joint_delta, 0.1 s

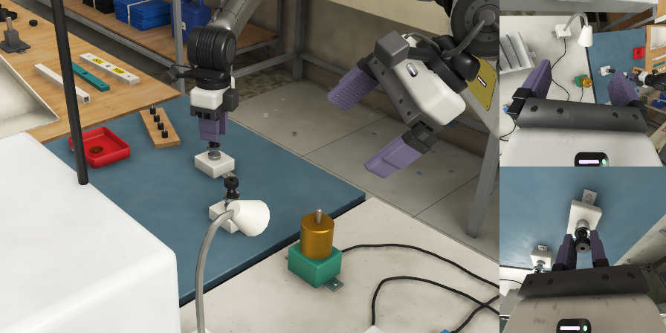R joints 92 25 -106 92 91 -75 -88, 545 -88 887, 0 0 -100, -43 -90 0, 25. L joints 14 75 28 137 82 -95 -115, 377 408 1152, 68 -7 -73, 27 -90 34, 94. Torso joints 283. Base. Camera 540 1034 1490, -5 -85 -52, -100 5 1

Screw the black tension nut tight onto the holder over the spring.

R493501510499495492794496 B500500500
